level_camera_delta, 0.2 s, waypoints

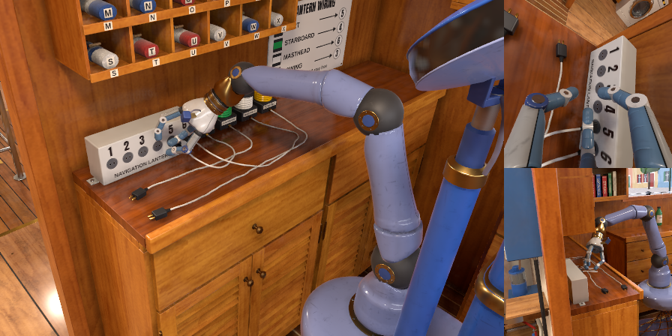R -184 593 1005, -73 69 -4, -39 -36 85, 34, tips 0 -25 146, 21 13 146, -21 12 146. Base. Camera 691, 2 55 84, 100 -4 0

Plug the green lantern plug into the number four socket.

R486501482500481498501t500500500i500500500m500500500 B500499500
